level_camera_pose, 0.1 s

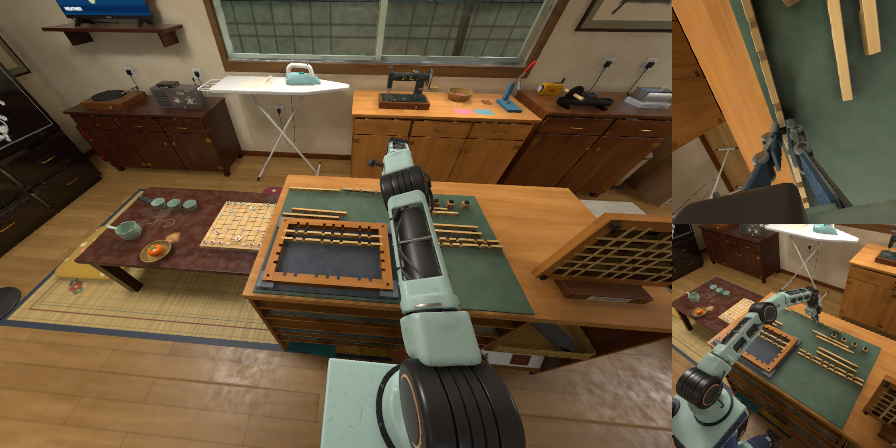R 223 658 808, 5 94 34, -12 35 -93, 9. Base. Head 5 48. Camera 695, 0 74 67, 100 0 0
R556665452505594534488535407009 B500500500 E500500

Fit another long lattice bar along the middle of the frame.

R556662452505594534488535407000
